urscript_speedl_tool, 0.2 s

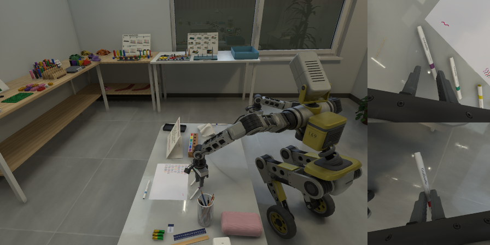R 555 867 1525, 0 100 0, -44 0 90, 10. L 55 859 859, 0 100 0, -44 0 90, 33. Base. Camera 919, -2 49 87, 100 4 0

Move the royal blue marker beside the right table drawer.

speedl(in_tool([0.000, 0.000, 0.000, 0.00, 0.00, 0.00]), a=5) # right
rq_move(255) # right
speedl(in_tool([-0.054, 0.024, -0.006, -0.01, 0.00, 1.83]), a=5) # left
rq_move(179) # left
set_base([0.000, 0.000, 0.00])
